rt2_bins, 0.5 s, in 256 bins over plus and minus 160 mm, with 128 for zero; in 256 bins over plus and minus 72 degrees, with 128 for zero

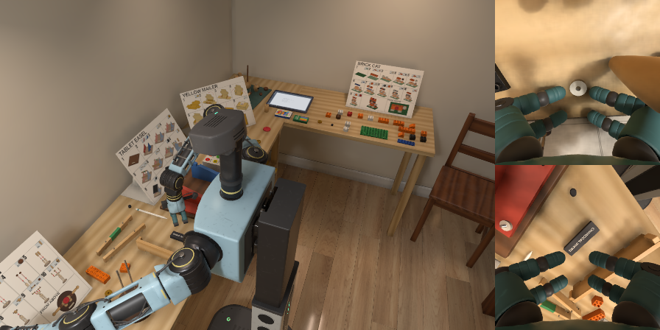R 351 -133 112, 0 0 -100, -68 73 0, 27, tips 19 -22 109, 19 21 109, -19 21 109, -19 -21 109. L 513 506 0, 0 0 -100, 11 99 0, 27, tips 19 21 109, 19 -22 109, -19 -21 109, -19 21 109. Base. Camera -246 686 1212, 27 -73 -64, -93 -35 1

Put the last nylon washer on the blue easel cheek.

0 128 128 128 128 128 128 194 128 128 128 128 128 128 128 128 128 128 128 128 128 128 125 128 128 128 199 128 126 128 128 130 128 128 130 128 128 126 128 128 128 128
